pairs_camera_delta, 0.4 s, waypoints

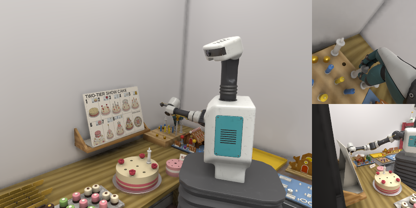R 155 151 1807, 0 95 30, 39 -28 88, 7, tips 16 35 124, 24 59 126, 6 54 125, -10 40 59, -21 40 53. Base. Camera 691, 4 -97 -25

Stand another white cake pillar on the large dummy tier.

position x=+1 y=-17 z=-5 grip=-7 thumb thumb_x=+0 thumb_y=+15 thumb_z=-5 index index_x=-2 index_y=-9 index_z=-3 middle middle_x=+0 middle_y=-8 middle_z=-4 ring ring_x=-1 ring_y=+1 ring_z=-3 little little_x=+0 little_y=+2 little_z=-3 | base forward=+0 left=+0 turn_left=+0.0
